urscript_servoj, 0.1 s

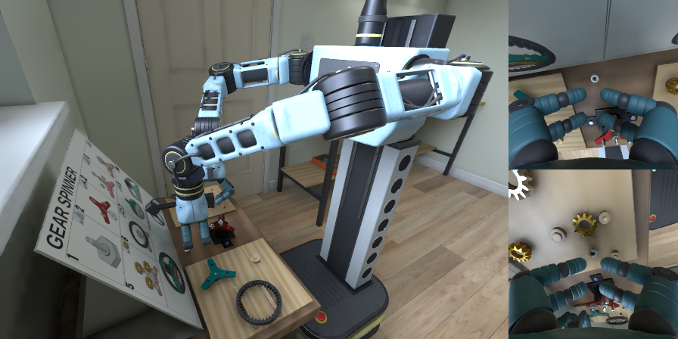R joints 81 38 -104 100 81 -58 -96, 469 -84 28, 9 24 -97, -94 35 0, 15, tips 19 -15 109, 19 16 109, -19 16 109, -19 -15 109. L joints 91 3 -121 55 110 -66 128, 554 39 31, -1 1 -100, -17 -99 -1, 15, tips 19 16 109, 19 -16 109, -19 -15 109, -19 15 109. Torso joints 603. Base. Camera 651 480 449, -44 -77 -46, -88 48 3
servoj([1.4176, 0.6680, -1.8138, 1.7524, 1.4113, -1.0049, -1.6728]) # right
rq_move(220) # right
set_thumb([0.019, -0.015, 0.109]) # right
set_index([0.019, 0.016, 0.109]) # right
set_middle([-0.019, 0.016, 0.109]) # right
set_ring([-0.019, -0.015, 0.109]) # right
servoj([1.5869, 0.0557, -2.1150, 0.9674, 1.9161, -1.1518, 2.2322]) # left
rq_move(221) # left
set_thumb([0.019, 0.016, 0.109]) # left
set_index([0.019, -0.016, 0.109]) # left
set_middle([-0.019, -0.015, 0.109]) # left
set_ring([-0.019, 0.015, 0.109]) # left
set_torso([0.603])
set_base([0.000, 0.000, 0.0000])

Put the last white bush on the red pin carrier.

rq_move(221) # right
set_index([0.019, 0.017, 0.109]) # right
set_middle([-0.019, 0.015, 0.109]) # right
servoj([1.5557, 0.0188, -2.1184, 0.9095, 1.9164, -1.1422, 2.2877]) # left
rq_move(220) # left
set_base([0.000, 0.000, 0.0003])
